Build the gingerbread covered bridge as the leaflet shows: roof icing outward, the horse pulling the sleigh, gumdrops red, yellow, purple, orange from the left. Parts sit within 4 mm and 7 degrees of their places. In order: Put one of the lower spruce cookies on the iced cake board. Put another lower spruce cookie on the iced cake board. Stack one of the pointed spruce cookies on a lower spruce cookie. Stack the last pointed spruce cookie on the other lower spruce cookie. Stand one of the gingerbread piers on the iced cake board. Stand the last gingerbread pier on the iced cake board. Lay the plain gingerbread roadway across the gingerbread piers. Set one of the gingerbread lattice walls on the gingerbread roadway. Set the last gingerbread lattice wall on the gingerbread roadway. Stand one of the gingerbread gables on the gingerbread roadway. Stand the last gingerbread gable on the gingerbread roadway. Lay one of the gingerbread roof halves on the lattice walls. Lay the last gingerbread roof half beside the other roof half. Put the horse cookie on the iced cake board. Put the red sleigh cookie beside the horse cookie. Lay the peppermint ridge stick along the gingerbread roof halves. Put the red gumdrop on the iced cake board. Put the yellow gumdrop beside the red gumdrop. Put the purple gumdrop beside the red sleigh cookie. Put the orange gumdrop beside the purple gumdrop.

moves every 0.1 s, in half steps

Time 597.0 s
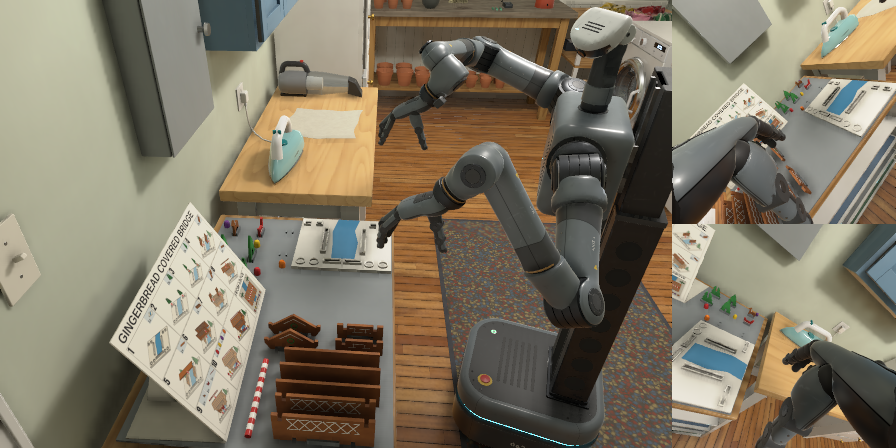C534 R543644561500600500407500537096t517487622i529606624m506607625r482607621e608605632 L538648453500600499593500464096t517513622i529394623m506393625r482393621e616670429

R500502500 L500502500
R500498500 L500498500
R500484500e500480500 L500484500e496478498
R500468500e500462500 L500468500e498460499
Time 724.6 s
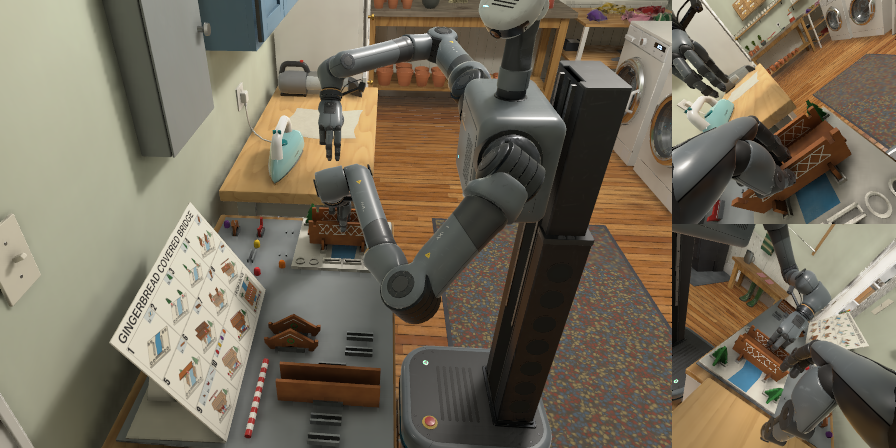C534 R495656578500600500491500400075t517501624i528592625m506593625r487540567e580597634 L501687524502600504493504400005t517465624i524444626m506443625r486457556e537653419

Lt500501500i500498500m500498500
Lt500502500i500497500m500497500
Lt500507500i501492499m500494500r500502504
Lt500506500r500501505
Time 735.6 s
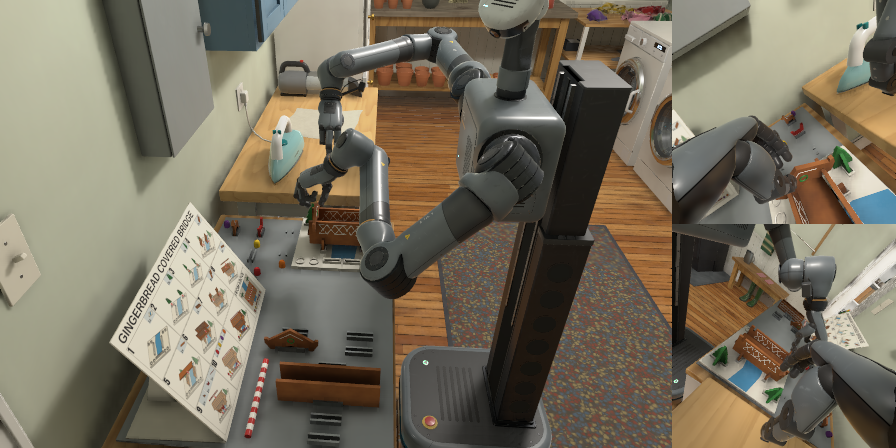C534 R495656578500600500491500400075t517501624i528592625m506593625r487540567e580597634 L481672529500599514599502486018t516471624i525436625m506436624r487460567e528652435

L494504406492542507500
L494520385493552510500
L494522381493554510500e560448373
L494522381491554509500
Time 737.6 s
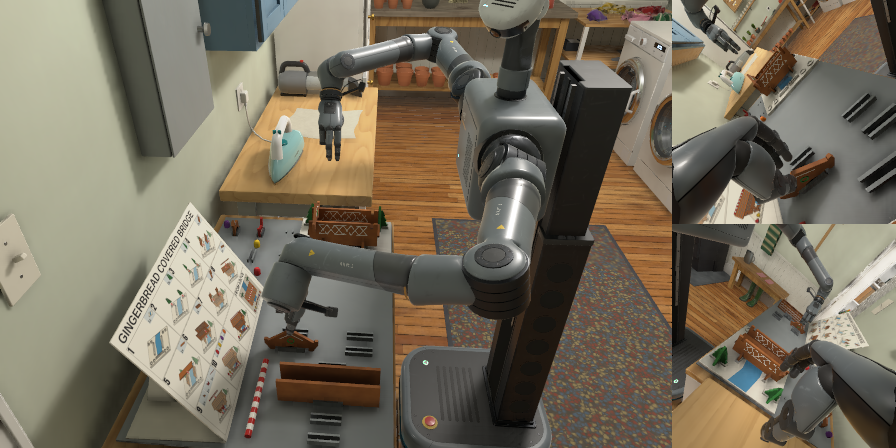C534 R495656578500600500491500400075t517501624i528592625m506593625r487540567e580597634 L473689435482598501494499400018t516471624i525436625m506436624r487460567e561616385

L501516498
L499530497
L499534497
L501528498500500500500t500497500i500503500m500502500
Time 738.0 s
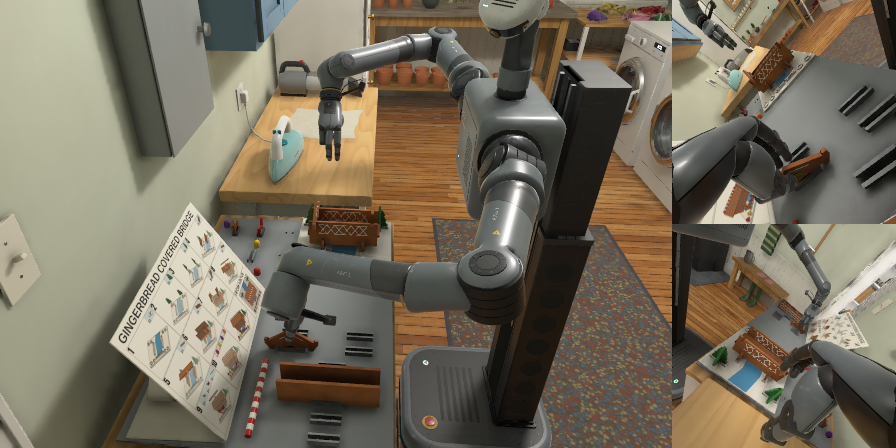C534 R495656578500600500491500400075t517501624i528592625m506593625r487540567e580597635 L473695435482598501494500400018t516471624i525436625m506436624r487460567e560619386

L504518500t500495500i500505500m500505500
L505510498t500495500i499505500
Lt500495500i499506500m500505500
Lt500495500i499506500m500505500
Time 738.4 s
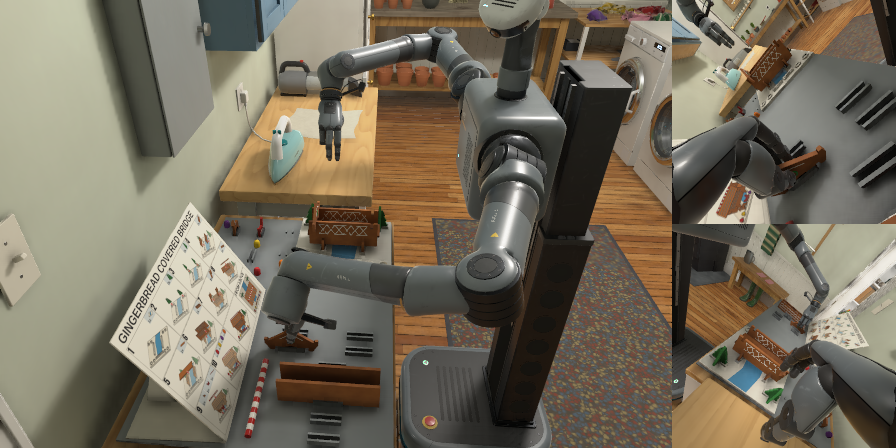C534 R495656578500600500491500400075t517501624i528592625m506593625r487540567e580597635 L473697435482598500494499400008t517465624i525441625m506441625r487460567e560620386

Lt500495500i499506500m500505500
Lt500499500i500502500m500501500
Lt501494498i500503499m500501499r500500499
Lt502489496i500505497m500503497r500500497
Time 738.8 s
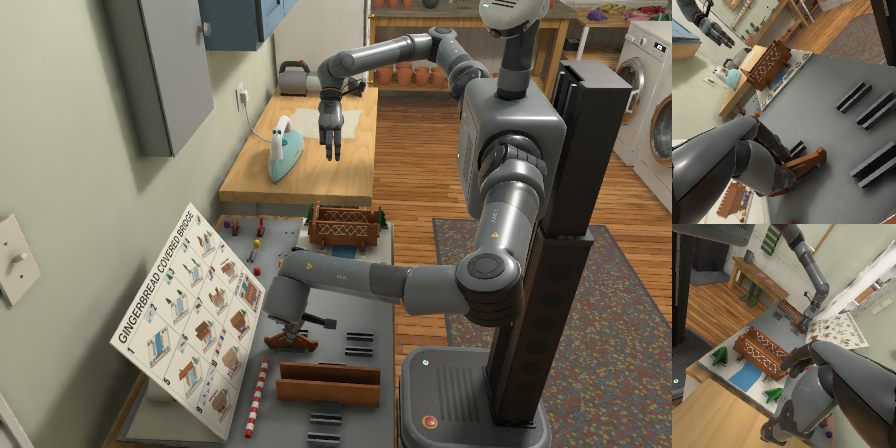C534 R495656578500600500491500400075t517501624i528592625m506593625r487540567e580597635 L473697435482598500494499400004t516464624i524444625m506443625r487460566e560620386

Lt502487495i500506497m500505497
L503500499r500500497
L503496499i499508497m500506498r500500497
L503482499r500500497
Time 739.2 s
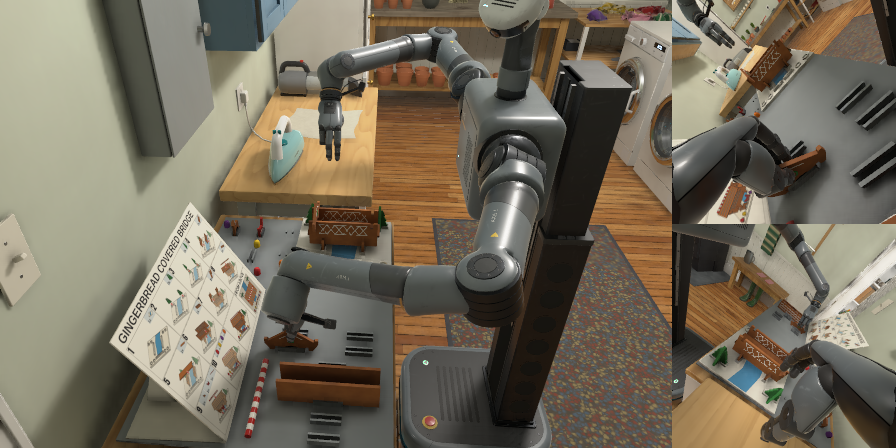C534 R495656578500600500491500400075t517501624i528592625m506593625r487540567e580597635 L473697435482598500494499400002t517463623i524444625m506444624r487460563e560620386

L504466500r500500497
L507448504500496500500
L509436516500490500500i499507498m500505498r500499497
L515434544500478500500e493470501
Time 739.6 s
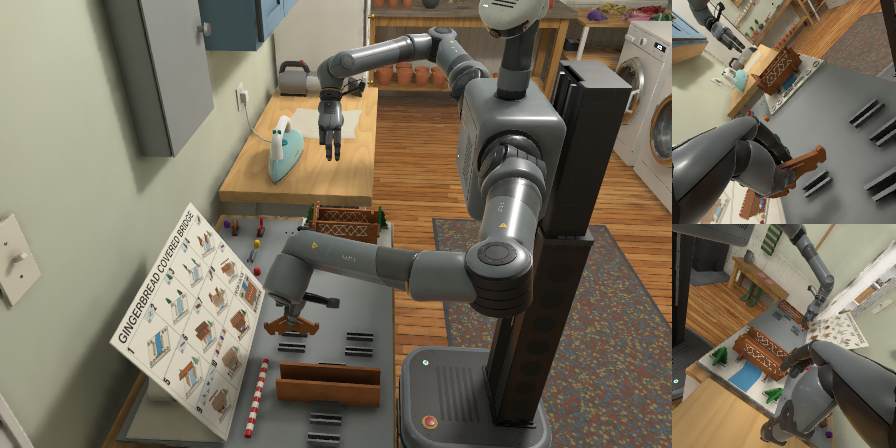C534 R495656578500600500491500400075t517501624i528592625m506593625r487540567e580597635 L474685438482598499500499400002t517463623i524444625m506444624r487459559e562614385

L521440575500466500500
L527458592500456500500r500499499
L528474599500452500500
L528482604500452500500
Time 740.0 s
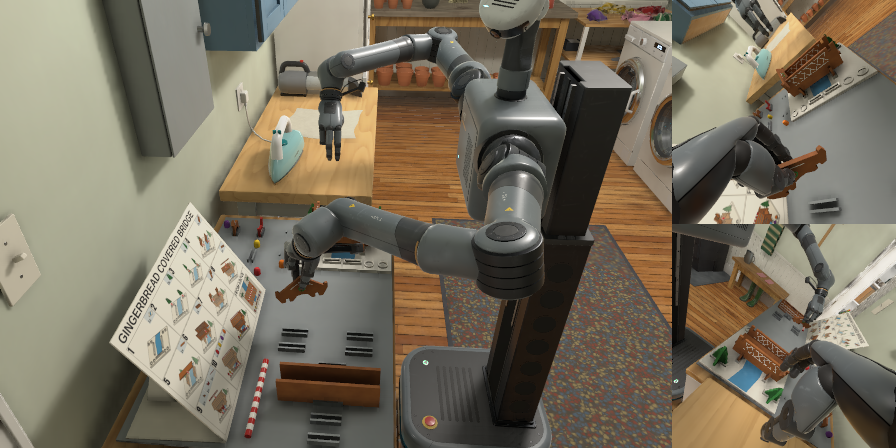C534 R495656578500600500491500400075t517501624i528592625m506593625r487540567e580597635 L478676458484598493532498405002t517463623i524444625m506444624r487458557e563606384

L529484607501452503500
L532482608501452503500
L538482607501450503500
L546482604501450503500
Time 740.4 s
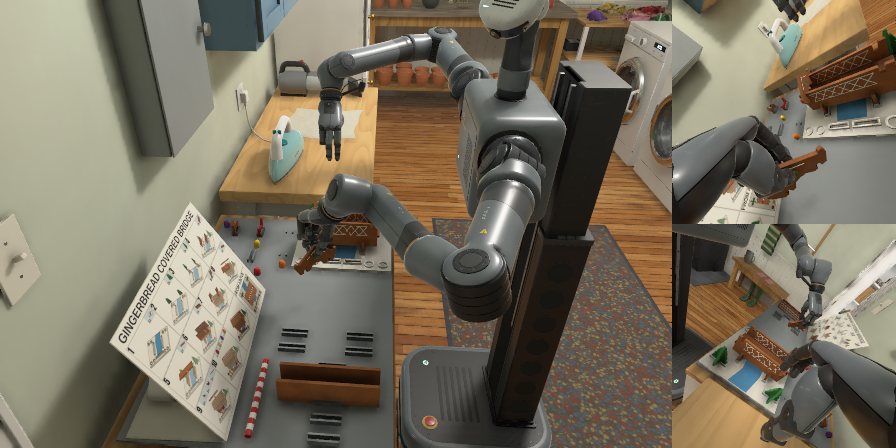C534 R495656578500600500491500400075t517501624i528592625m506593625r487540567e580597635 L485673482487598488564499423002t517463623i524444625m506444624r487458557e555619388

L555482600501452503500
L562484595500454500500
L568486594500456500500
L571488591498458499500
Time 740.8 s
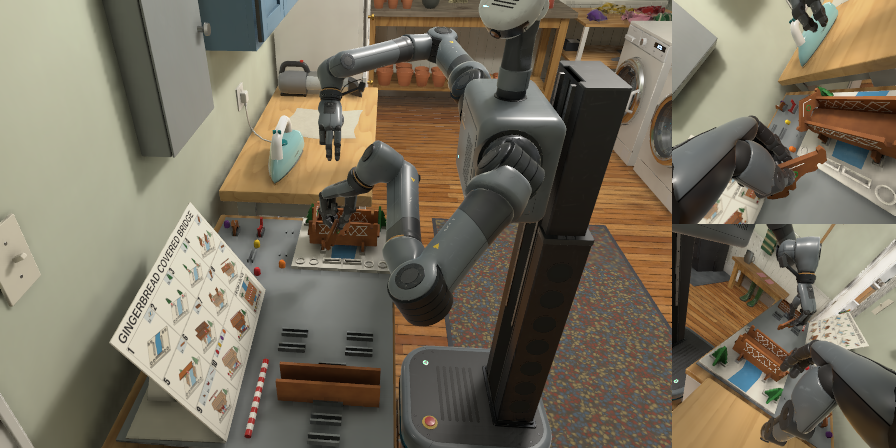C534 R495656578500600500491500400075t517501624i528592625m506593625r487540567e580597635 L499669502491598485587501450002t517463623i524444625m506444624r487458557e538640405

L574488590498460499500
L563490577497464501500
L551492562497472501500e457510609
L546496554498476499500e439442579
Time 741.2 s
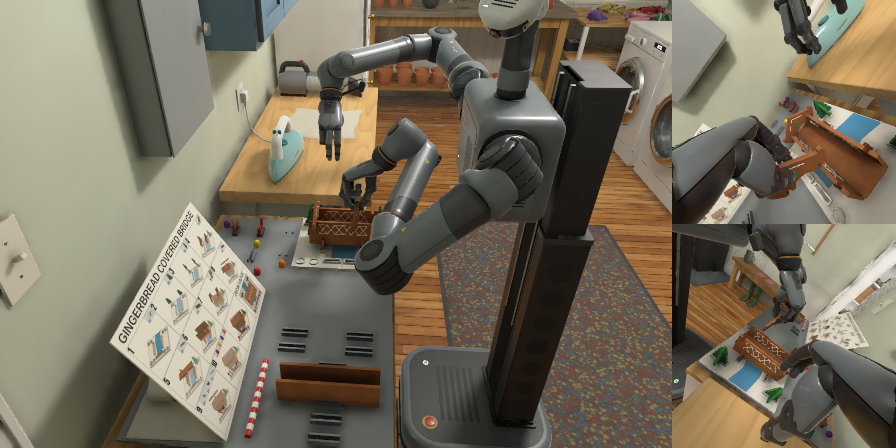C534 R495656578500600500491500400075t517501624i528592625m506593625r487540567e580597635 L511666519494598483596501473002t517463623i524444625m506444624r487458557e525648433

L547500553499476497500e421372571
L550502559497470496500e428350591
L547512555496470498500e457380593
L530526532498482499500e482426550
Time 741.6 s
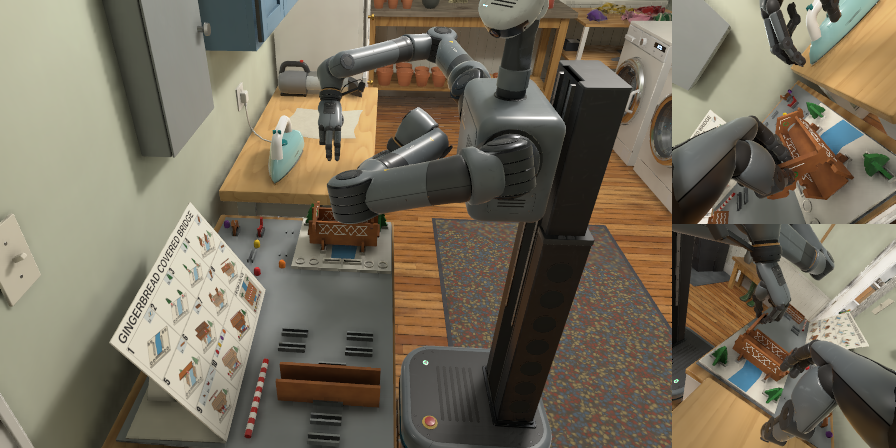C534 R495656578500600500491500400075t517501624i528592625m506593625r487540567e580597635 L520667531498598481600501493002t517463623i524444625m506444624r487458557e511621454

L511530508t501489497r500499499e494464506
L504518497e497484489
hold
hold
